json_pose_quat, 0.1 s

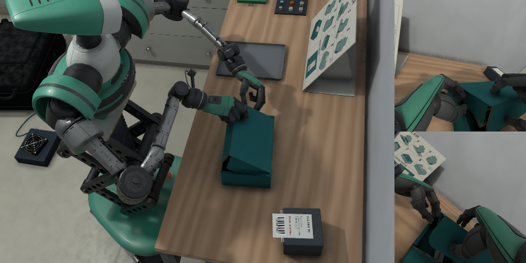R 479 26 148, 39 6 -92, 91 15 39, 46, tips 15 16 125, 24 77 126, 7 77 125, -10 40 66, -21 39 59. L 510 110 106, 5 -83 -55, -100 -7 1, 11, tips 15 -34 124, 24 -61 125, 6 -59 126, -10 -40 66, -22 -39 60. Base. Camera 744 -859 1290, -26 56 -79, 95 29 -11
{"right": {"position": [0.479, 0.026, 0.148], "rotation": [0.129, 0.634, 0.748, 0.152], "gripper": 0.046, "thumb": [0.015, 0.016, 0.125], "index": [0.024, 0.077, 0.126], "middle": [0.007, 0.077, 0.125], "ring": [-0.010, 0.040, 0.066], "little": [-0.021, 0.039, 0.059]}, "left": {"position": [0.510, 0.110, 0.106], "rotation": [0.327, 0.647, -0.598, 0.341], "gripper": 0.011, "thumb": [0.015, -0.034, 0.124], "index": [0.024, -0.061, 0.125], "middle": [0.006, -0.059, 0.126], "ring": [-0.010, -0.040, 0.066], "little": [-0.022, -0.039, 0.060]}, "base": [0.000, 0.000, 0.000]}

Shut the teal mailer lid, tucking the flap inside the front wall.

{"right": {"position": [0.481, 0.026, 0.147], "rotation": [0.130, 0.634, 0.747, 0.152], "gripper": 0.044, "thumb": [0.015, 0.018, 0.125], "little": [-0.022, 0.040, 0.059]}, "left": {"position": [0.510, 0.109, 0.106], "rotation": [0.327, 0.647, -0.599, 0.341], "index": [0.024, -0.060, 0.125]}}
